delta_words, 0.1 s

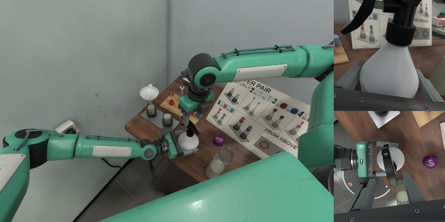R 96 422 320, -1 100 -1, 85 1 53, 50. L 109 592 320, 93 22 31, 31 0 -95, 91. Base. Head -18 49. Camera 667, 0 76 65, 100 0 0

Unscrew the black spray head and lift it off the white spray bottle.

R right 1 down 5 near 1 ccw 1 L left 1 close 4 B500500500
